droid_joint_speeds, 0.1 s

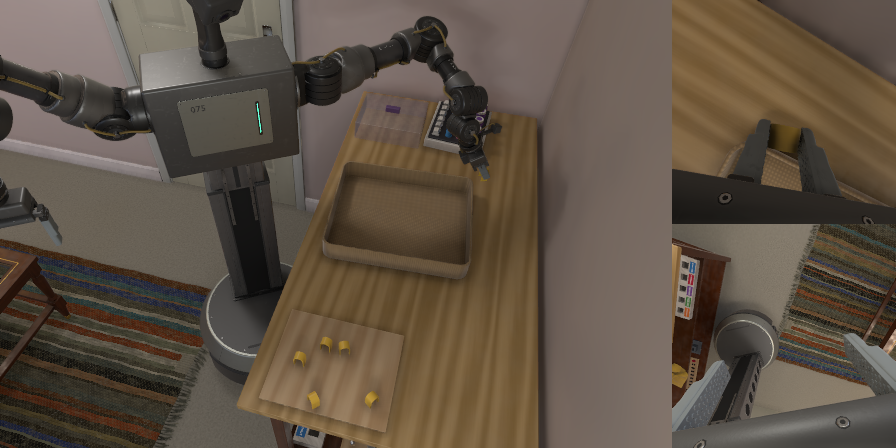R joints -18 139 28 107 -75 44 133, 431 -426 471, 0 0 -100, 0 -100 0, 110. L joints 88 115 -107 111 -61 -34 -22, 198 757 144, 12 49 -87, 97 -23 1, 27. Torso joints 857. Base. Camera 1153 -28 1194, -63 19 -75, 29 96 1

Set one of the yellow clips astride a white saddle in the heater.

[0.01, 0.02, 0.00, -0.01, -0.01, 0.02, -0.01, 0.00, 0.01, 0.35, 0.02, -0.26, -0.02, 0.08, -0.06, 0.81, -0.008, 0.000, 0.000, 0.00]
